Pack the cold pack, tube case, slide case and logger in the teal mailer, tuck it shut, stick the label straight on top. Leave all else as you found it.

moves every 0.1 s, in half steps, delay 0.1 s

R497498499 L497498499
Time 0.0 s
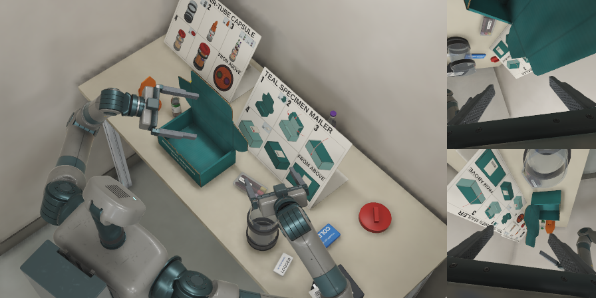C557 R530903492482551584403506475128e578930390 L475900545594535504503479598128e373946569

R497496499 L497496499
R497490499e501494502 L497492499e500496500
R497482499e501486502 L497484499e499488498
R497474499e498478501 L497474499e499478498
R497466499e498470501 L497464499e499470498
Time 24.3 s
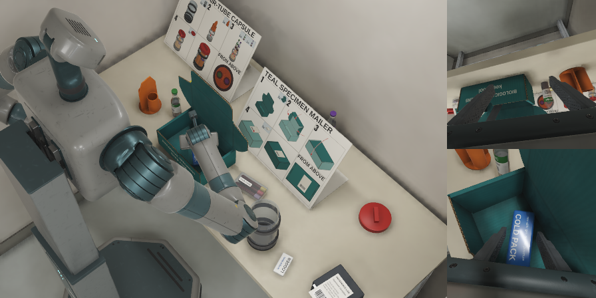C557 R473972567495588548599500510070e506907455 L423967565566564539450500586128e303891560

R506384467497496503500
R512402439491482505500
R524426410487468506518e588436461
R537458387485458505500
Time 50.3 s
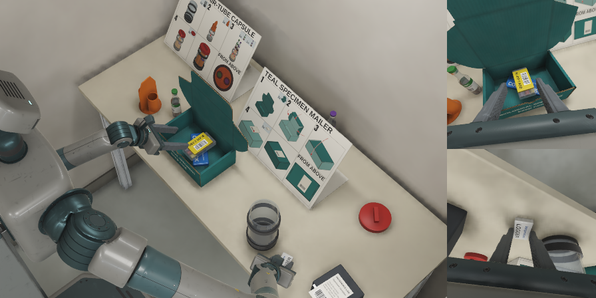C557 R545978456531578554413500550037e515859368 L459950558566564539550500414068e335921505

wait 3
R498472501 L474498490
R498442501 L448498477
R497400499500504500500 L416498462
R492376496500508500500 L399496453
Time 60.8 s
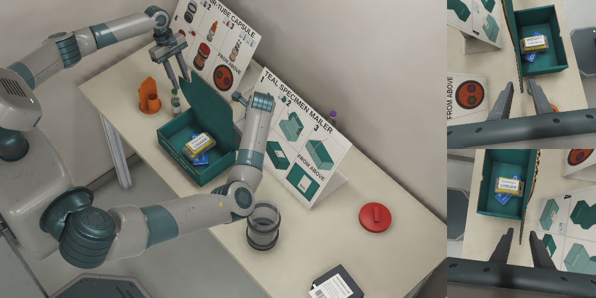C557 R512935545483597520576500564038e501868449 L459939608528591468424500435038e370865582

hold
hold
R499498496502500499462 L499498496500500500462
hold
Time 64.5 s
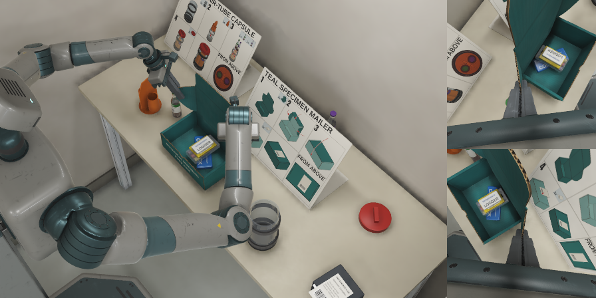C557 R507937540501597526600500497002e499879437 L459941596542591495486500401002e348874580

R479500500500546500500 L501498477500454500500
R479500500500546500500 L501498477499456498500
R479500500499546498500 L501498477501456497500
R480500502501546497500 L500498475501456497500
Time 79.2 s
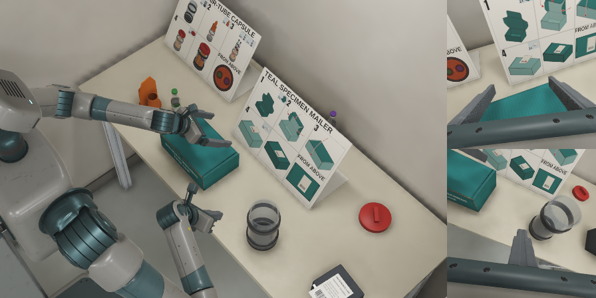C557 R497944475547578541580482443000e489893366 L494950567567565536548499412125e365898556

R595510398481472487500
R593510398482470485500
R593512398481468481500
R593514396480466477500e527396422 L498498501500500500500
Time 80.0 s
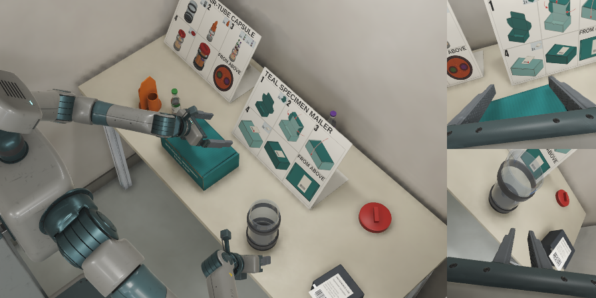C557 R528949442550576541586453481030e499862340 L493950567566564538550500413125e365899555

R593512396473462454500
R595510398471462450500
R589510404471464450500
R583508412472468452500
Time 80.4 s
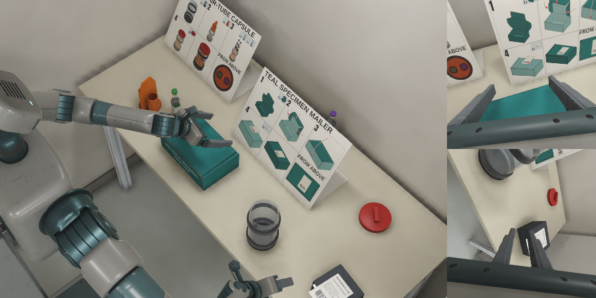C557 R545951424561568542572431509030e497852331 L493950567567564538550500413125e365899555

R570506425476474459500
R554504440481480466500
R532502462489488478500
R515498481494494489500
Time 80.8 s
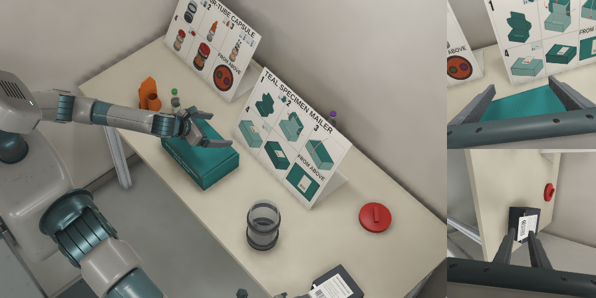C557 R557953412569559543551419529030e495850328 L493950567566564538550500413125e365899555

hold
hold
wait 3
R497496503 L496498501
hold
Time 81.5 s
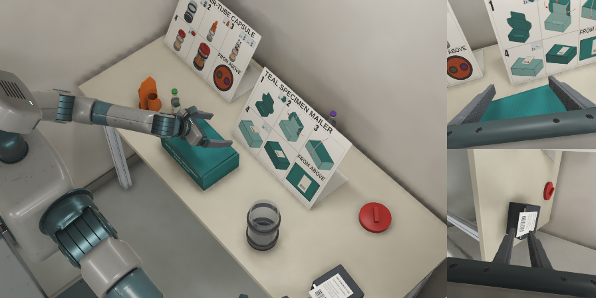C557 R558953410569558543549418531030e495850327 L493950567566564538550500413125e365899555

L494500502
hold
R496498501
hold
hold
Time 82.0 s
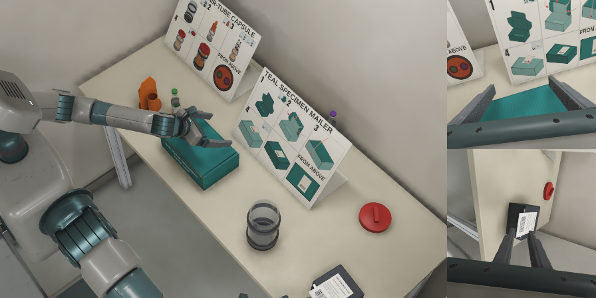C557 R558953411569557543549418531030e495850328 L493950567567564538550500413125e364899555

R510522511e506524519
R523546520
R535554529
R538544528
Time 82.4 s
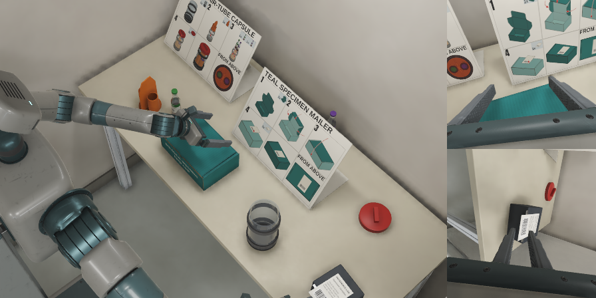C557 R561958413569557543548418531030e496853330 L493950567566564538550500413125e364899555

R538522526
R535504524
R528490520
R521484514
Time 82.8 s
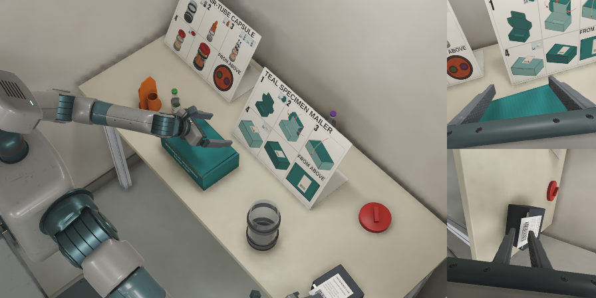C557 R568962417569557543548418531030e496860335 L493950567566564538550500413125e364899555

R511486507
R505490503
hold
R501496502502500499470
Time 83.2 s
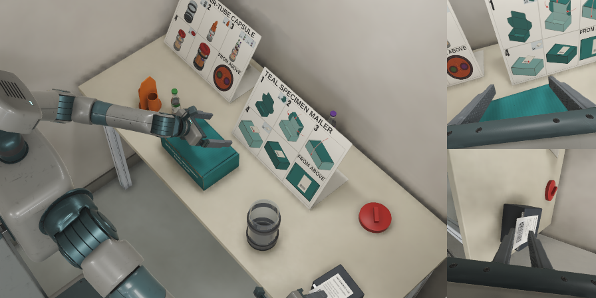C557 R569960419569558543549418531030e498860336 L493950567567564538550500413125e364899555

hold
hold
hold
hold
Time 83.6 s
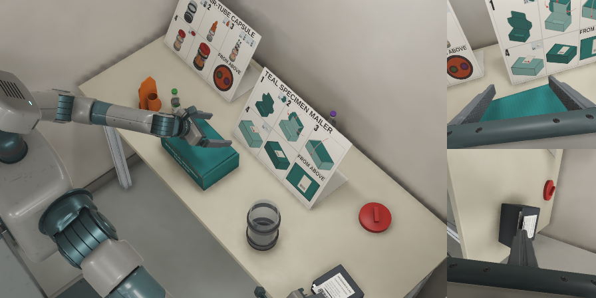C557 R570959419570557544548418530000e498860336 L493950567567564538550500413125e364899555

hold
R496484499 L486490509503514510500
R494460500 L472482517508528518500
R494430500 L457474529512542525500
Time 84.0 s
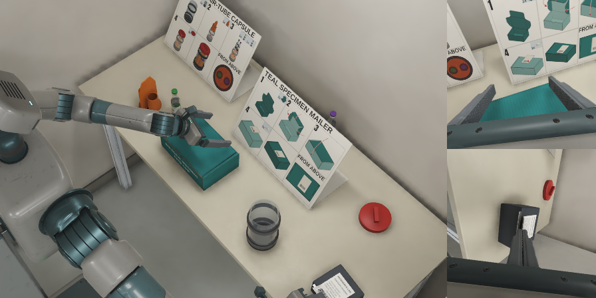C557 R570958419570557544548418530000e497860336 L492950568566565536546502411125e364898556

R494412500 L446474528514550529500
R496402499 L442474529514558531500
R496402501 L445474526514562531500
R488402514 L449478523513564527500
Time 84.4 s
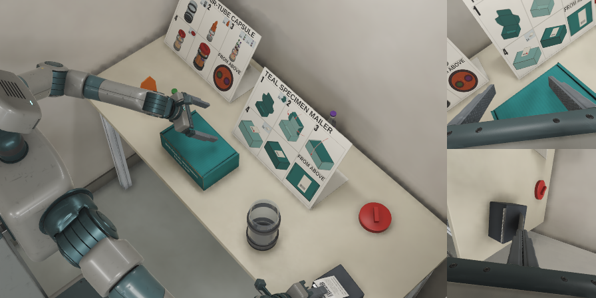C557 R570944419569557543549418530000e499849332 L484946573563574523517516403125e359885571

R477402533 L451482518512564524500
R458410560499498498500 L454486515511562520500
R444422581 L456488514511560515460
R433436597e521518531 L461490510510558511460
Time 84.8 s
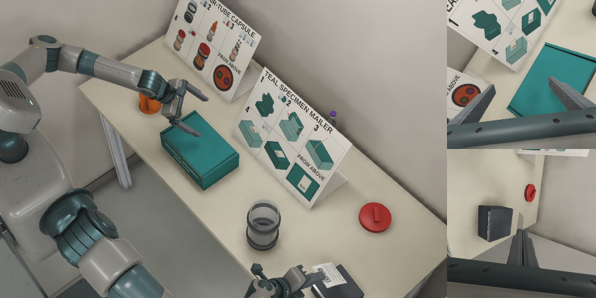C557 R566928425569557544548418531000e500840329 L477943576558581507478524406125e356868583

R429446605500498500500 L465492507509556510460
R428452607 L470494504510552505460e501448523
R426456608 L473496500509552503460
R424460609500498500500 L475498500510550499460
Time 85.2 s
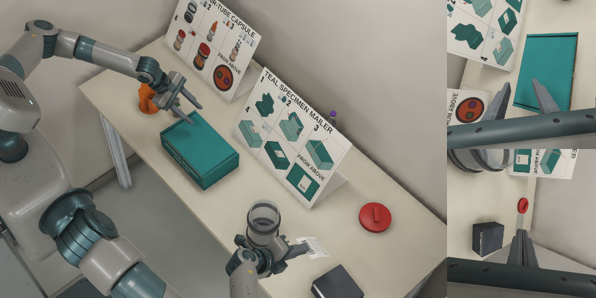C557 R554919443569557544548418531000e504844335 L471942577554584494447528420040e354858588

R422464609500496500500 L476498497510550497460
R422468611 L478500497511548494500
R421472612 L479502494511548494500
R421476612502498499500e519574616 L482502495511548490500
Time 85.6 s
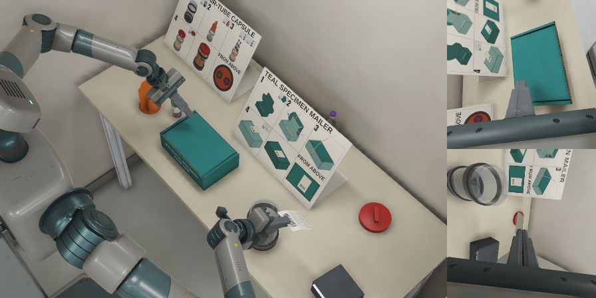C557 R541913462568558545548418532000e508856347 L467942577552584483427533440000e353853590

R420480610 L484504495513548487500
R420484610502498499500 L485506492514548485500
R418490611500496500500 L487508492517548482500
R418496611 L491506492519548479500
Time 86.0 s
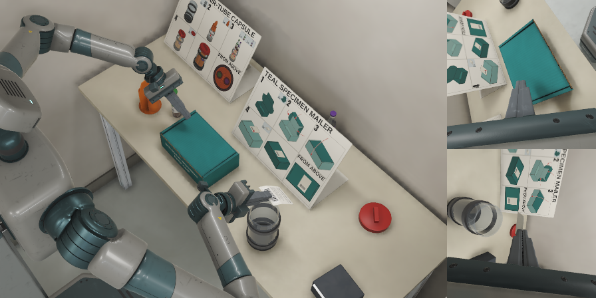C557 R528910482568557546547418532000e510868367 L465943576552581474416542466000e351854590

R417504609500496500500e484562638 L495510491522548476500
R417514607e476556634 L501512491524548471500
R417520607500496500500 L505514490527548468500
R418530604500496500500 L510514493529544467500
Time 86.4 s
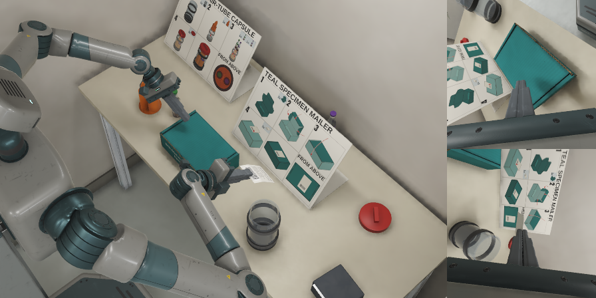C557 R514912501567557547547418533000e508880391 L464945575556577469418557496000e349859588

R417536602500496500500 L515516493532540469500
R421544599500496500500 L522520495529530472500
R420550597500494500500e447538601 L525522498524522477500
R424554596e445532596 L520514498515512487500
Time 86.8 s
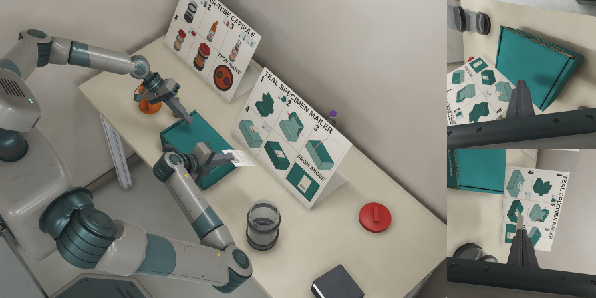C557 R501918519566557549546418535000e499889411 L467949575562572469432569524000e348865585

R426556597502494499500e440528593 L512508498
R427554599e435524590
R426554597500496500500 L499498498502500499500
R430548594501496502500
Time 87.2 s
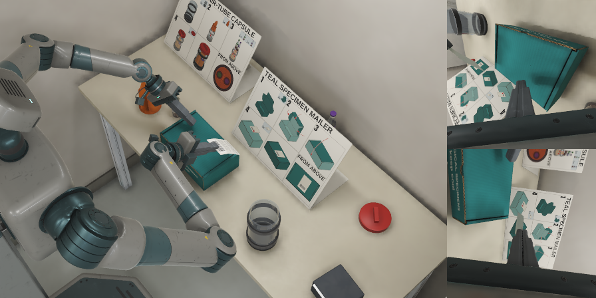C557 R488928537565557550544418535000e489894428 L469951575564571469436570530000e349868583

R435544586501496502500
R444536575
R456530560500496500500
R472518536
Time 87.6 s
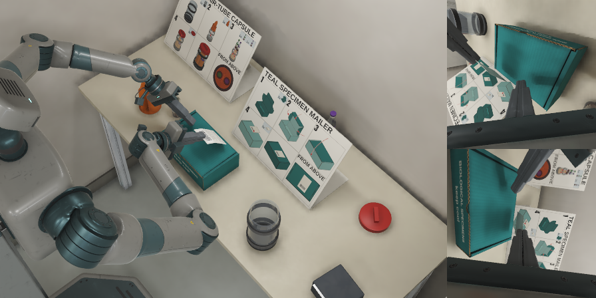C557 R476937553564557552544418536000e475897444 L469951575564571470436570530000e349868583

hold
hold
hold
hold
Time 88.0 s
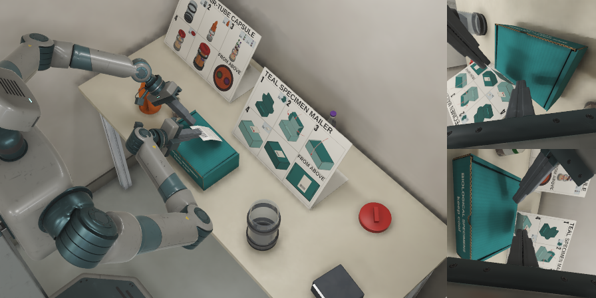C557 R475938555564557552544418537000e473897446 L469951575564571470436570530000e349868583

R499498498
R501498497 L501496496
R501498496
hold
hold
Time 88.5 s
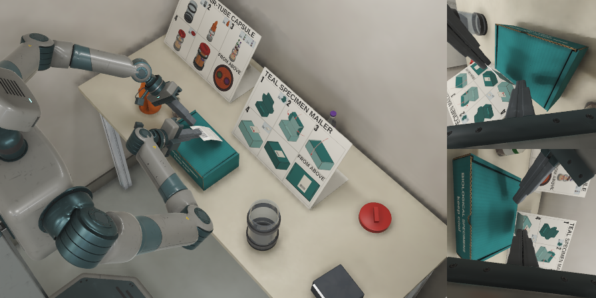C557 R475938555563557552544418537000e473897445 L469950575564571470436570530000e349868584

hold
hold
R496514493
R491528490503500501500e496506495
R482538485
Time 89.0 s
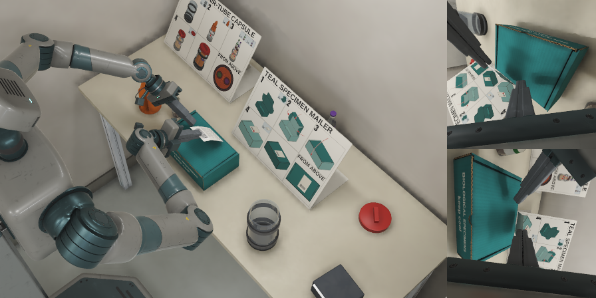C557 R475939555563557552544418537000e473897445 L469950574564571470436570530000e349868584

R479538480
R476542478
R479542480 L502498493
R481544481 L515500481e520502498
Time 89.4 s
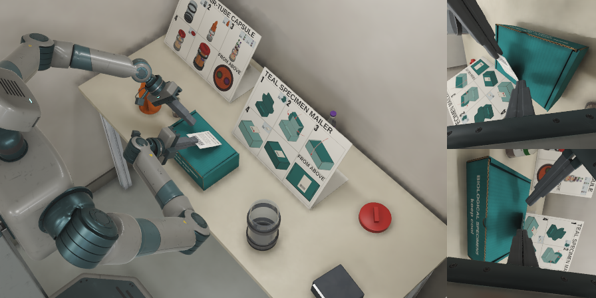C557 R471947552563557553544418536000e471900443 L469950574564571470436570530000e349868584

R485544486 L529502461e532504496
R490542489 L545504443e546506493
R496538493 L554508432500502500500e555510488
R499524496 L554510434e558514485
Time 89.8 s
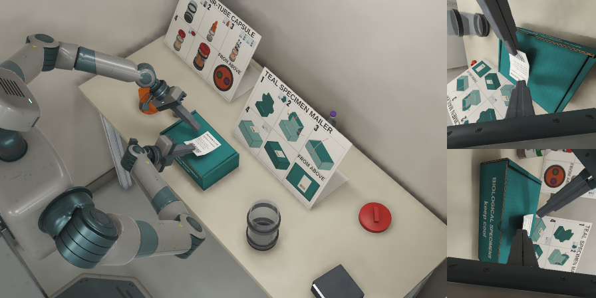C557 R469954550563557553544418536000e468903441 L475951568564571470436571530000e353868583

L548516440e551518481
L531524460e538522481
L514532479e523524480
L503530491e513522483
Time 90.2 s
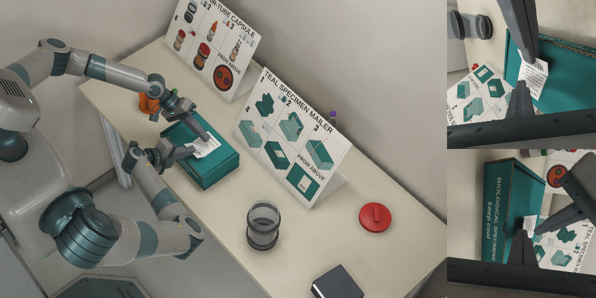C557 R469957550563557553544418536000e467903441 L482955559563571469436571531000e362870581

R499498498500500500514 L499524496e508518487
Le506512492
hold
hold
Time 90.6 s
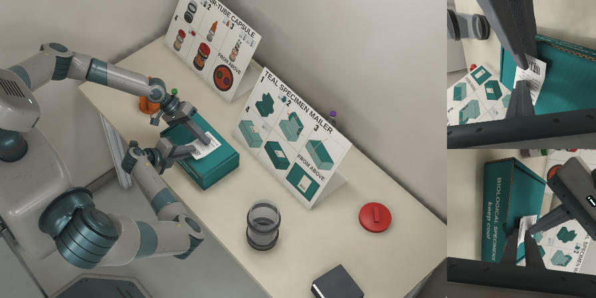C557 R469957550563557553544418536014e467903441 L482958559564571469436571531000e363873579

hold
hold
R484492482500498500486 L501502497500500500500
R472486473 L501500497
R484478482 L501502497
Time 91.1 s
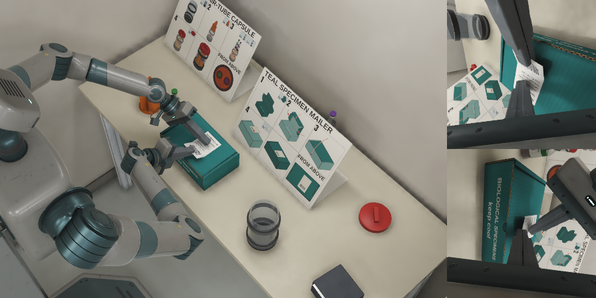C557 R468956549563557553544418536000e467904441 L482958559564570468436571530000e363873579

R501474502498500501500
R528486522
R547502535
R544520532e507482523
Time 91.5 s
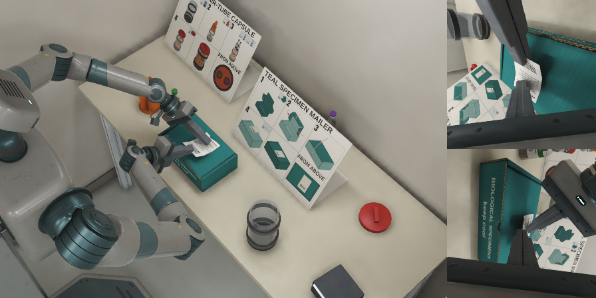C557 R468954550563558552544418537000e467903441 L483958559564570469437571530000e363874578

R534526521
R518522509
R506516500 L496502495
R498516492 L503502501
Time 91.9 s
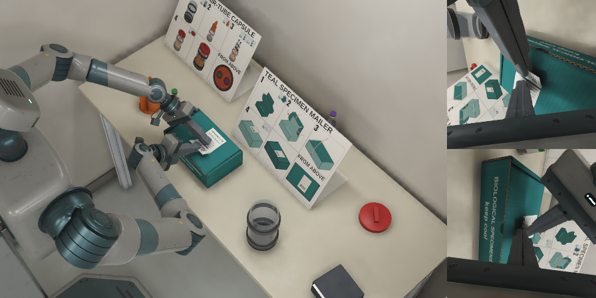C557 R473957554563557553544418537000e468901443 L483958559564570469437571530000e363874578

R491514486 L511502509
R484512482 L519500515
R478508478 L526498521
R475502474 L526494523
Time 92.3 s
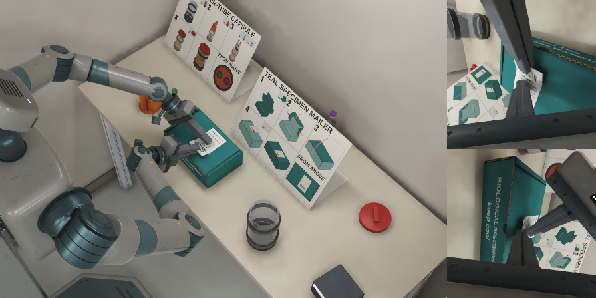C557 R472958553564556553543417536002e467902443 L484958560563570468437571530000e364874578

R472492473 L521488520
R476474478 L510470518
R483458480499500503540 L492450515502498499540e487468523
R486438464499500503540 L464432526502498499540e459454536
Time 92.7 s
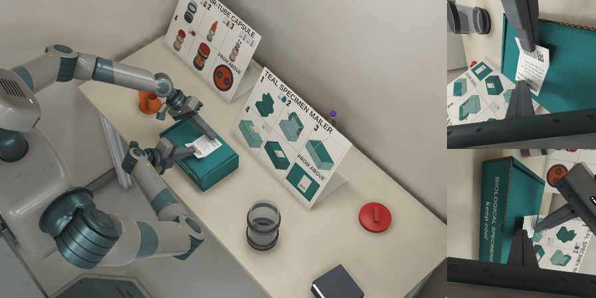C557 R469956550563557553544418537000e466903441 L487956564564571469436571530000e367874577

R483430442501502502540 L438422535500500500540e436448542
R481426422500500500537 L421416542500500500531e419446541
R481426414 L415414542e413448537
R481424414 L415414544e411448531
